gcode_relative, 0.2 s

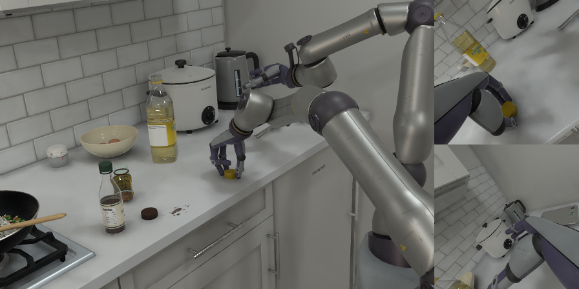R 397 -543 1145, 94 -12 -31, -13 -99 0, 106, tips 17 -12 136, 28 115 137, 5 116 138, -18 116 134. L 454 -362 927, -1 -1 -100, -79 61 0, 33, tips 17 -25 137, 24 -74 138, 5 -76 138, -11 -31 89. Camera 286 935 1505, 14 -92 -35, -99 -13 -7

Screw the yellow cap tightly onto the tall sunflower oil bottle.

T2 G91 G1 X0.0 Y0.0 Z0.0 A0.0 B0.0 C0.0 S29.9
T2 M100 (thumb) -0.5 2.9 0.1
T2 M100 (index) -0.2 -2.1 0.1
T2 M100 (middle) 0.0 3.1 0.0
